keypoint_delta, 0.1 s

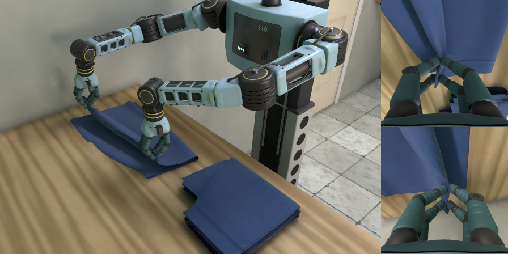R -405 688 1198, -12 98 12, -88 -5 -47, 0, tips 17 -1 129, 19 13 133, -19 10 132, -19 -6 132. L -115 714 914, 1 100 0, 90 -1 44, 0, tips 19 1 131, 19 -15 132, -19 -22 129, -19 -6 127. Base. Camera 778, -1 56 83, 100 1 0

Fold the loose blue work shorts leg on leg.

R490526493496500498496499498t502528478i500452459m500454460r500544459 L493513495502500502494500497t500469476i500547462m500540477r500469469 B500500500
